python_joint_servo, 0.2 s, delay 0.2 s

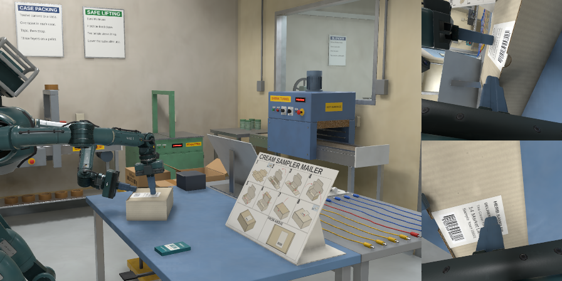R joints 93 18 -104 59 93 -76 -33, 615 -139 891, 12 -4 -99, 96 -27 13, 0. L joints 85 8 -123 99 -7 -75 30, 545 -55 887, 94 -28 -22, -21 7 -98, 0. Torso joints 362. Base. Camera 386 -1956 1327, 25 96 -13, 97 -25 -1
right.servo_j([1.619, 0.310, -1.817, 1.028, 1.618, -1.335, -0.576])
right.gripper.move(0.000)
left.servo_j([1.480, 0.133, -2.154, 1.723, -0.114, -1.304, 0.531])
left.gripper.move(0.000)
torso.move(0.362)
base.move(0.000, 0.000, 0.000)

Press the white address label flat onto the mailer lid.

right.servo_j([1.623, 0.304, -1.843, 1.020, 1.636, -1.317, -0.580])
left.servo_j([1.470, 0.129, -2.157, 1.711, -0.121, -1.299, 0.535])
torso.move(0.361)
